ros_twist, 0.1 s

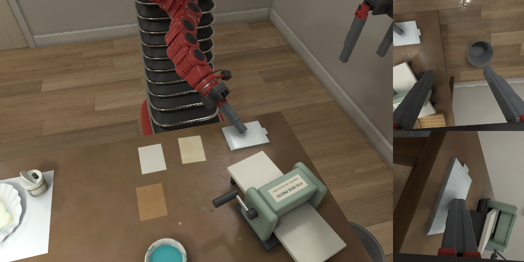R 588 50 21, 74 45 -50, 43 25 87, 0. L 660 267 282, 0 0 -100, 0 100 0, 80. Camera 1107 -214 651, -64 17 -75, 24 97 1

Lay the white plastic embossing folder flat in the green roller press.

right_twist: {linear: {x: -0.051, y: 0.004, z: -0.006}, angular: {x: 0.00, y: 0.01, z: -0.67}}
right_gripper: {position: 0.000}
left_twist: {linear: {x: 0.000, y: 0.000, z: 0.000}, angular: {x: 0.00, y: 0.00, z: 0.00}}
left_gripper: {position: 0.080}
